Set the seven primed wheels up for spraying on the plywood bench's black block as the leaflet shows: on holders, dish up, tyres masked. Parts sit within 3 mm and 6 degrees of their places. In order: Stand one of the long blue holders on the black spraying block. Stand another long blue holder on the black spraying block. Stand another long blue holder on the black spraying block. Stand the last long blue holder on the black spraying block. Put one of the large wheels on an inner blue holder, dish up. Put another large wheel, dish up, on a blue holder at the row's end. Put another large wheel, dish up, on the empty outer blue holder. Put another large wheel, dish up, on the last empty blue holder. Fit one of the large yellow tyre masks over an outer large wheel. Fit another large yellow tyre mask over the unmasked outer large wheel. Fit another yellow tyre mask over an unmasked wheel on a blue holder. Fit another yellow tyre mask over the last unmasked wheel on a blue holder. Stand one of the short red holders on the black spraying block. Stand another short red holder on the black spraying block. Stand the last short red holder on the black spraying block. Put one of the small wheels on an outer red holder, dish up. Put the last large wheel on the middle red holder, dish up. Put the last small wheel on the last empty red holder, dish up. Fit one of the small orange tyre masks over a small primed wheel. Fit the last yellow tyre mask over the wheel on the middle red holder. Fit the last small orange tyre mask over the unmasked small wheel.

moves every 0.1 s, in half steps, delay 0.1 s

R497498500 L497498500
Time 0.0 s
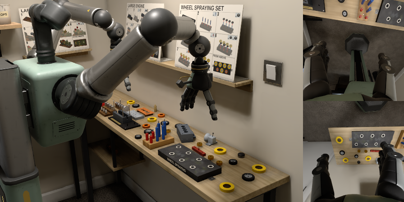C518 R540606551500600500443500582126t500425645i523574647m500574647r477574647e505523485 L461599627499600500557501418126t500576645i523426647m500426647r477426647e396515664

Li500498499r500498499
Li500490495r500490495
Li500486493r500486493
Li500480489r500480489
Li500484491r500484491
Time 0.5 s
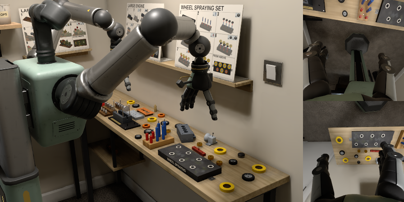C518 R540606552500600500443500582126t500425645i523574647m500574647r477574647e505523486 L461599627499600500557501418126t500576645i523416642m500426647r477416642e396515664

Li500487491r500487491
Li500491492r500491492
hold
hold
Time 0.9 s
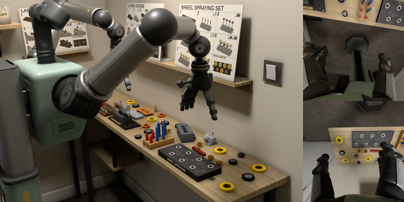C518 R540606552500600500443500582126t500425645i523574647m500574647r477574647e505523486 L461599627499600500557501418126t500576645i523400632m500426647r477400632e396515664

Ri500503499r500503499
Ri500511495r500511495 Li500499500r500499500
Ri500517491r500517491
Ri500519489r500519489
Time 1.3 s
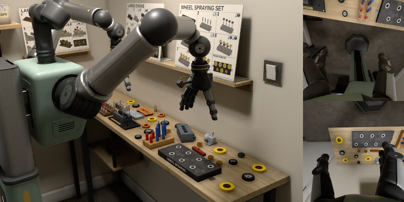C518 R540606552500600500443500582126t500425645i523579644m500574647r477579644e505523486 L461599627499600500557501418126t500576645i523397628m500426647r477397628e396515664

Ri500514491r500514491
Ri500512491r500512491
Ri500509493r500509493
hold
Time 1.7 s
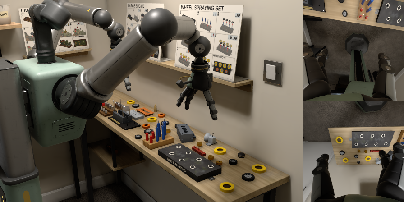C518 R540606552500600500443500582126t500424645i523597633m500574647r477597633e505523486 L461599627499600500557501418126t500576645i523397629m500426647r477397629e396515664

Ri500504497r500504497
B504500500
B515499500
B526498500
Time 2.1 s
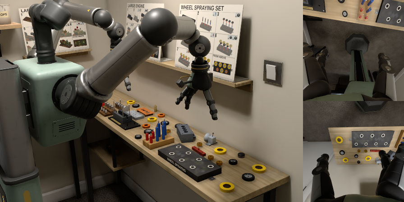C518 R541605552500600501443500582126t500424645i523603629m500574647r477603629e506523486 L462599627499600500557501418126t500576645i523397629m500426647r477397629e396515664

B532498500
B528499500
B515499500
hold
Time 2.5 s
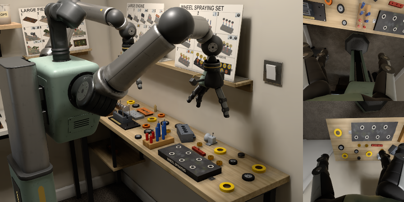C518 R553607559499600500443500582126t500424645i523603629m500574647r477603629e516523492 L474600635498600500557501418126t500576645i523397629m500426647r477397629e406515670

hold
hold
hold
hold
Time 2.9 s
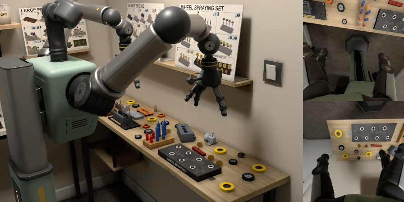C518 R550605557501600501443500582126t500424645i523603629m500574647r477603629e516523491 L471598632500600501557501418126t500576645i523397629m500426647r477397629e406514670

L507504505
hold
hold
hold
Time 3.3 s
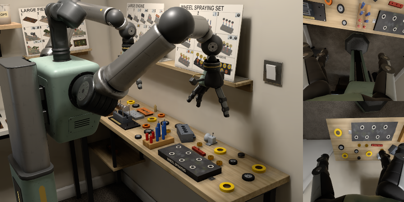C518 R552606558500600500443500582126t500424645i523603629m500574647r477603629e516523492 L473599634499600500557501418126t500576645i523397629m500426647r477397629e407515670

hold
hold
R501500498
R501496491501498498500
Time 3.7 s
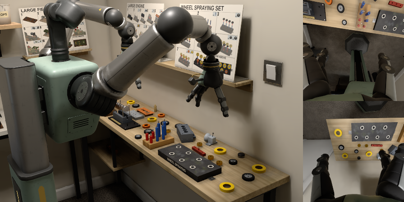C518 R551606558500600500443500582126t500424645i523603629m500574647r477603629e516523492 L472599633499600500557501418126t500576645i523397629m500426647r477397629e407515670

R503494485
R505494479502496497500
R510494475501494496500e490496486
R511492471501494496500e486492485
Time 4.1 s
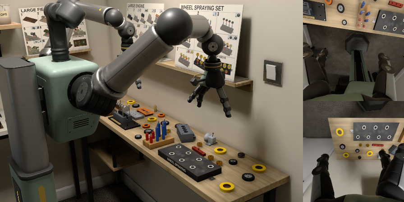C518 R553605555501600502441499581126t500424645i523603629m500574647r477603629e515523489 L472599633499600500557501418126t500576645i523397629m500426647r477397629e407515670

R511492466502492497500e485496477
R512492462503490495500e485500470
R513494458502490494500e483502468
R512496455503488492500e483504466
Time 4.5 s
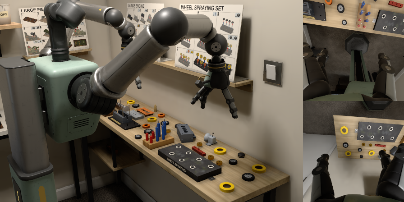C518 R557604547505600504436500577126t500424645i523603629m500574647r477603629e512522483 L472599633499600500557501418126t500576645i523397629m500426647r477397629e407515670

R511496454505488493500e480506462
R509498453505486493500e479508461
R507502449505484493500e477512457
R506506450505482493500e477516457
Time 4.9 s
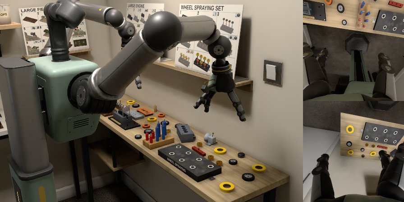C518 R559604538508599507430501571126t500424645i523603629m500574647r477603629e507524474 L472599633499600500557501418126t500576645i523397629m500426647r477397629e407515671

R503508451506480495500e478520455
R501514454506478495500e478524455
R498518457507476493500e478530455
R497524463507476493500e480534456
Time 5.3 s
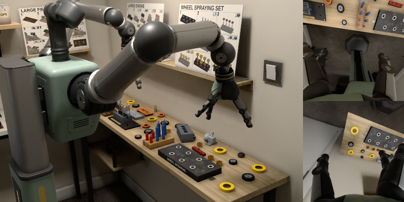C518 R561607526511598515418501558126t500424645i523603629m500574647r477603629e502529463 L472599633499600500557501418126t500576645i523397629m500426647r477397629e407515671

R492528470507472493500e481538457
R489530478509470491500e484542460
R486536488510466493500
R487538498511464491500
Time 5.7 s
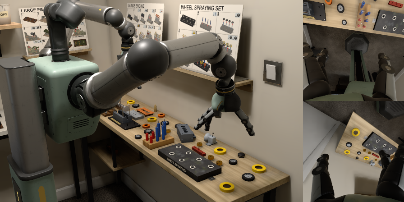C518 R560612521513597523409502542126t500424645i523603629m500574647r477603629e497538453 L472599633499600500557501418126t500576645i523397629m500426647r477397629e407515670

R483542507511462491500e495556469
R480542518512460489500e500562473
R478542528511458488500e507562480
R475540539512456486500e510564485
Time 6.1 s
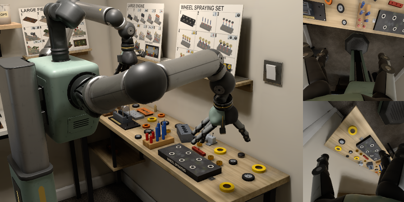C518 R557623523510593536401507511126t500424645i523603629m500574647r477603629e495550446 L472599633499600500557501418126t500576645i523397629m500426647r477397629e407515671

R475536546512458486500e514564490
R473534552512456486500e520564497
R471532555511456488500e525560503
R468528559510458490500e530558509
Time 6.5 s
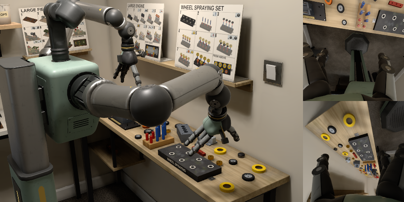C518 R553630532507589546403516483126t500424645i523603629m500574647r477603629e498563443 L472599633499600500557501418126t500576645i523397629m500426647r477397629e407515671

R468522559507460490500e536550515
R466520559507458490500e538544522
R466516559505458489500
R464512558504458488500
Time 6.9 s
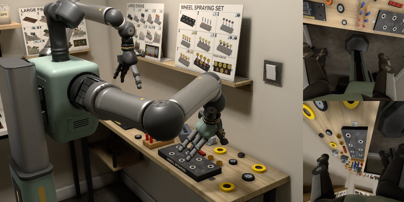C518 R545636546496585552417526451126t500424645i523603629m500574647r477603629e505574446 L472599633499600500557501418126t500576645i523397629m500426647r477397629e407515671

R464510555502456487500e540524530
R465508553502454484500e541514536 Le504500501
R470502550502456484500e541504536
R469502544500456483500e540498538
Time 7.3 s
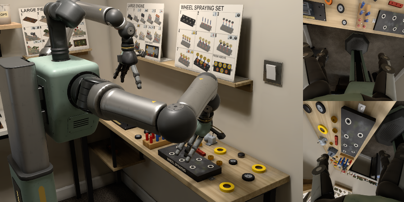C518 R538639558488585551440535428126t500424645i523603629m500574647r477603629e513579453 L472599633499600500557501418126t500576645i523397629m500426647r477397629e407515671

R471502538495458482500e539490542
R474500530494460481500e536486543
R479498527494458481500e535482544
R481498521494458481500e529474542
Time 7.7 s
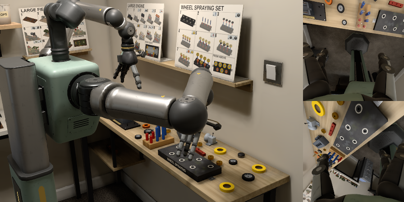C518 R532639566485588544471539413126t500424645i523603629m500574647r477603629e521577462 L472599633499600500557501418126t500576645i523397629m500426647r477397629e407515671

R485498514492462480500e525468537
R489496509491464479500e522466538
R494494505489466480500e521464537
R497494500488468482500e516458536
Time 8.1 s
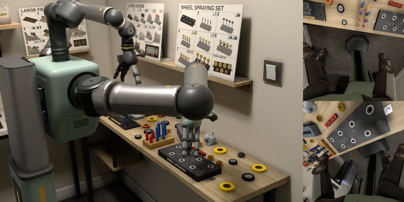C518 R530639568487593535503535407126t500424645i523603629m500574647r477603629e527571470 L472599633499600500557501418126t500576645i523397629m500426647r477397629e407515671

R501494496488470482500e511456532
R504492491488472482500e508460527
R508490489488474482500e505460528
R509490487487476484500e504460525
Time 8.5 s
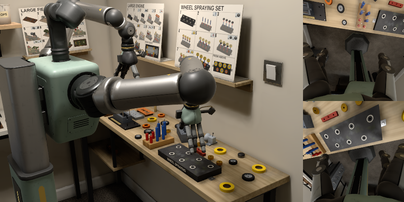C518 R531638567493597524528525407126t500424645i523603629m500574647r477603629e529562476 L472599633499600500557501418126t500576645i523397629m500426647r477397629e407515670

R510490485487478484500e501460523
R510490485488482486500e501466520
R510490485489484488500e497466518
R510488485491486489500e495468514
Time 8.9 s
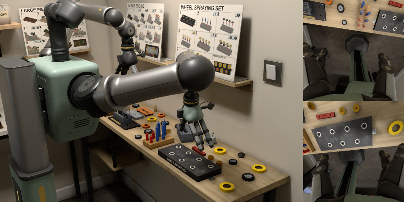C518 R534637564500599516543514411126t500424645i523603629m500574647r477603629e529554480 L472599633499600500557501418126t500576645i523397629m500426647r477397629e407515671

R510488485491488489500e495472514
R509490487491488491500e497474515
R508490489491490491500e498478513
R507492490493494493500e498482510
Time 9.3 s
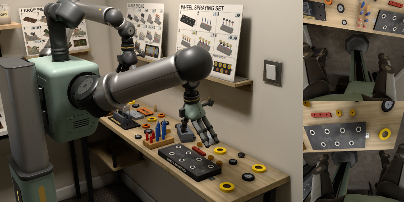C518 R537635560507599509553504416126t500424645i523603629m500574647r477603629e528548482 L472599633499600500557501418126t500576645i523397629m500426647r477397629e407515671

R504492491495496497500e497486508
R503494492497496498500e497488505
R501496496e499494504
hold
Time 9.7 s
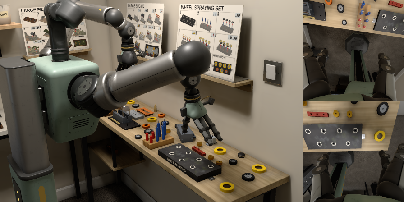C518 R538634558510599506556500417126t500424645i523603629m500574647r477603629e527545483 L472599633499600500557501418126t500576645i523397629m500426647r477397629e407515671

hold
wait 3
R496496499
hold
R497496500
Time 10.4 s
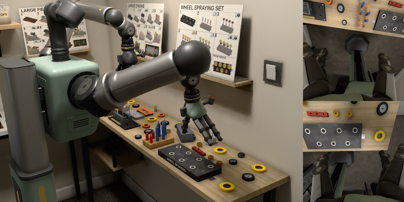C518 R538633558510599506556500417126t500424645i523603629m500574647r477603629e527544483 L472599633499600500557501418126t500576645i523397629m500426647r477397629e407515671

hold
hold
L503506500500498500500t500499500m500501500
L508514499501498498500t500496500m500505500
L514522498501496498500t500492500m500508500
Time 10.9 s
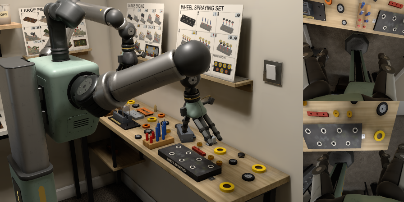C518 R538633558510599506556500417126t500424645i523603629m500574647r477603629e527544483 L473600633499600500557501418126t500575645i523397629m500427647r477397629e408515671

L518528498502494497500t500490500m500510500
L523536499502492497500t500489500m500510500
L524538497502492497500t500491500m500511500
L527540497502492497500t500492500m500511500
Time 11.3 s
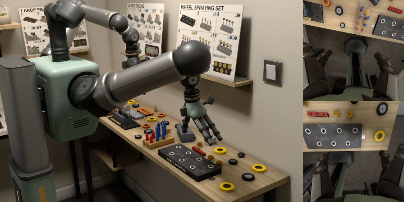C518 R538633558510599506556500417126t500424645i523603629m500574647r477603629e527544483 L478607633501600502561501421107t500564646i523397629m500439647r477397629e413517671

L527538497502492497500t500494500m500511500
L525538496503492495500t500494499m500511499
L525536496503494495500t500494499m500511500
L521532498502494497500t500493499m500511500e529512491
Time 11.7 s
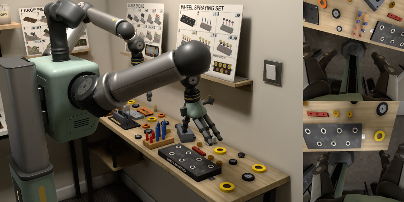C518 R538633558510599506556500417126t500424645i523603629m500574647r477603629e527544483 L484616632503600504566501424087t500556645i523397629m500452646r477397629e421521670

L518530498502494497500t500492499m500512500
L518530498502494497500t500491500m500512500
L521536498502492497500t500491500m500512500
L524540497502492497500t500491500m500505500
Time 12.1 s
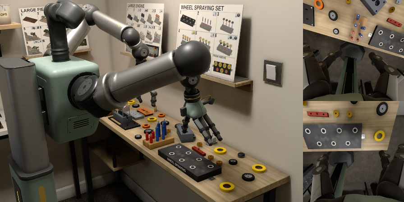C518 R538633558510599506556500417126t500424645i523603629m500574647r477603629e526545483 L489623631504600506569501428065t500548645i523397629m500465647r477397629e428524668

L524542497502494497500t500491500m500505500
L521542498502494497500t500491500
L518542498502494497500t500490500
L516544499502494497500t500499500m500502500
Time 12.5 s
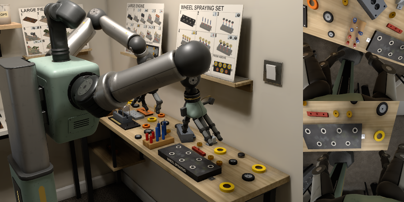C518 R538633558510599506556500417126t500424645i523603629m500574647r477603629e526545483 L495633631506600508573502431050t500539645i523397629m500471647r477397629e435529667

L514542498502494497500t500492499i500501501m500515497r500501501
L511540498t500499500i500500499m500501500r500500499
L507538500501496498500t500495500m500498500
L503530500t500498500i500499499m500496501r500499499e515514496
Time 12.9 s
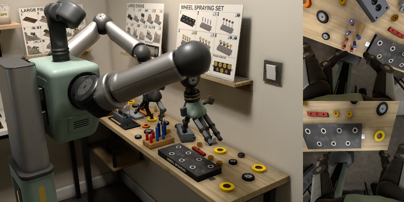C518 R538633558510599506556500417126t500424645i523603629m500574647r477603629e526545483 L498642630507599510575501434038t500534645i523399630m500478646r477399630e442534666

L500520500t500496500i500496496m500496500r500496496
L499510502i500496496m500498500r500496496
hold
L497498500
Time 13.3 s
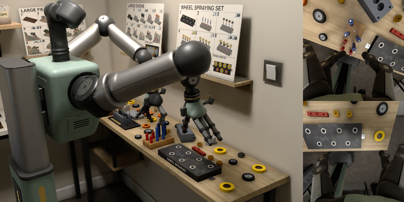C518 R538633558510599506556500417126t500424645i523603629m500574647r477603629e526545483 L499646630507599510576501435040t500531645i523400631m500473646r477400631e444537665

Li500496496r500496496
Li500496496r500496496
hold
L494498501
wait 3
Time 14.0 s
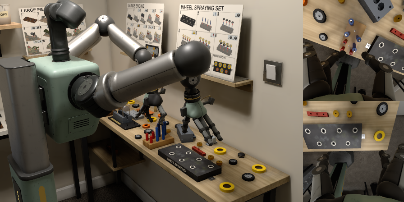C518 R538633558510599506556500417126t500424645i523603629m500574647r477603629e526545483 L499646630507599510576501435040t500530645i523400632m500472646r477400632e444537665

L497518500t500497500i500497497m500503500r500497497
L498536499t500495500m500504500
L500538500m500504500
L500530500t500495500m500504500
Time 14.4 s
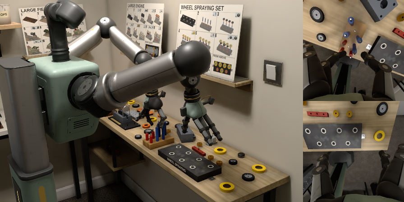C518 R538633558510599506556500417126t500424645i523603629m500574647r477603629e526545483 L499650630507599510576502435036t500528645i523401632m500474646r477401632e445539665

L497518500t500496500m500504500
L494508501t500496500m500504500
L496502499t500496500m500504500
L497500500t500496500m500504500
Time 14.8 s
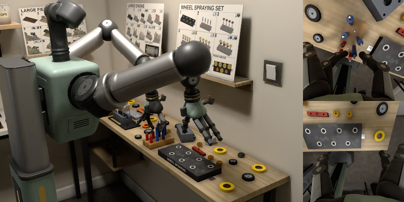C518 R538633558510599506556500417126t500424645i523603629m500574647r477603629e526545483 L499655630507599510576501435026t500523645i523401632m500479646r477401632e447542666

Lt500496500m500504500
Lt500496500m500504500
Lt500496500m500504500
Lt500496500m500504500
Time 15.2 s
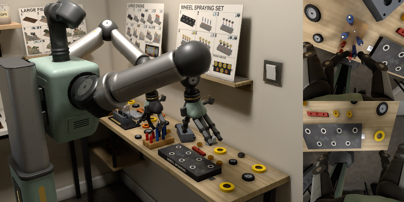C518 R538633558510599506556500417126t500424645i523603629m500574647r477603629e526545483 L499655630507599510576501435018t500519645i523401632m500483646r477401632e447542666

Lt500496500m500504500
Lt500496500m500504500
Lt500496500m500504500
Lt500498499i500497497m500504498r500497497
Lt500495498i500499500m500510496r500499500
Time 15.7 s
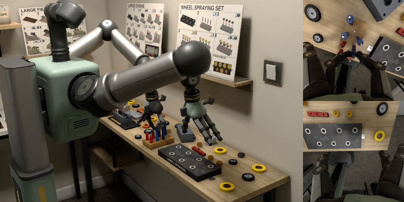C518 R538633558510599506556500417126t500424645i523603629m500574647r477603629e526545483 L499655630507599510576501435011t500515645i523401632m500487647r477401632e447542666

Lt500492496i500503503m500514493r500503503
Li500506504m500513494r500506504
Lt500491496i500506505m500514494r500506505
L497496500i500507505m500513495r500507505
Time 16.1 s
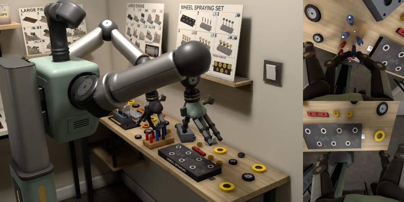C518 R538633558510599506556500417126t500424645i523603629m500574647r477603629e526545483 L499655630507599510576501435008t500514644i523405635m500488646r477405635e447542666

L497492500i500507504r500507504
L497480500t500491497i500505503r500505503
L496462499
L497448498
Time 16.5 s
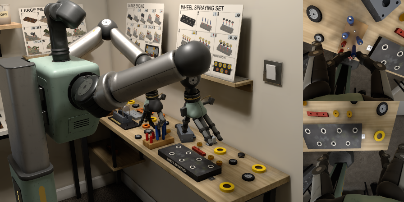C518 R538633558510599506556500417126t500424645i523603629m500574647r477603629e526545483 L499652630507599510576501435008t500514644i523415643m500488646r477415643e446541666

L503446495501498498500
L514452488500494500500
L531454473500488500500
L544464462500484500500e529488452
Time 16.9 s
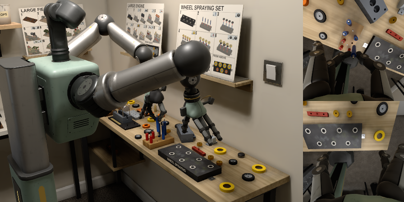C518 R538633558510599506556500417126t500424645i523603629m500574647r477603629e526545483 L501641628507599510578501437008t500514644i523416643m500488646r477416643e444535664

L554476455500484500500e540496443
L558494453500484500500e548512439
L564510447500480500500e556526432
L562522451498480499500
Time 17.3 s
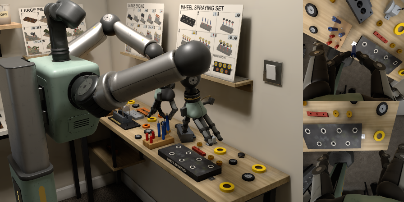C518 R538633558510599506556500417126t500424645i523603629m500574647r477603629e527544483 L514638618505599511585502448008t500514644i523416643m500488646r477416643e452535652

L541530466500486497500
L523534482501492498500
L507530493501496498500
L500522497
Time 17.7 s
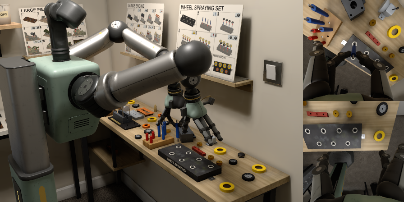C518 R538633558510599506556500417126t500424645i523603629m500574647r477603629e527544483 L522645612504599512590502456008t500514644i523416643m500488646r477416643e461542642

L497510500
hold
hold
L497498500
hold
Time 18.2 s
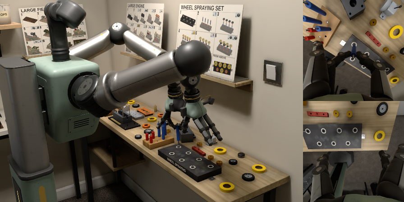C518 R538633558510599506556500417126t500424645i523603629m500574647r477603629e527544483 L522647611504599512590501456008t500514644i523416643m500488646r477416643e462544641

hold
L497504500
L496508499
L496510499
L497510500
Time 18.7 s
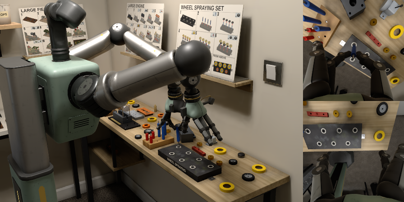C518 R538633558510599506556500417126t500424645i523603629m500574647r477603629e527544483 L522648611504599512590501456008t500514644i523416643m500488646r477416643e462544641

L497512500
L497510500
L497506500
hold
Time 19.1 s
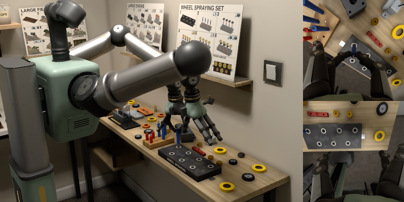C518 R538633558510599506556500417126t500424645i523603629m500574647r477603629e527544483 L522651611504599512590501456008t500514644i523416643m500488646r477416643e463546641

hold
hold
L498506499
L498516499
L498520499
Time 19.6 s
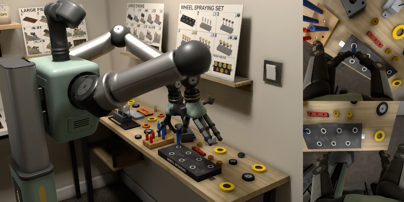C518 R538633558510599506556500417126t500424645i523603629m500574647r477603629e527544483 L523652611504599512590501456008t500514644i523416643m500488646r477416643e463547641

L500516500
L500508500
hold
hold
